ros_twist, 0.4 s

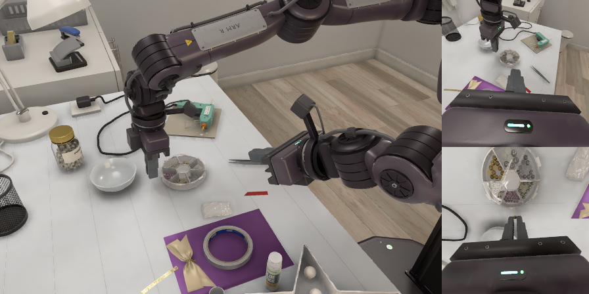R 690 -304 47, 9 1 -100, -8 100 0, 6. L 521 -134 163, 31 -82 -48, -94 -35 -1, 0. Camera 776 309 573, -30 -73 -61, -92 39 -1

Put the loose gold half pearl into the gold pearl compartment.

right_twist: {linear: {x: -0.001, y: 0.000, z: 0.001}, angular: {x: -0.02, y: -0.01, z: 0.00}}
right_gripper: {position: 0.000}
left_twist: {linear: {x: 0.001, y: 0.000, z: 0.000}, angular: {x: 0.00, y: 0.00, z: 0.00}}
left_gripper: {position: 0.000}
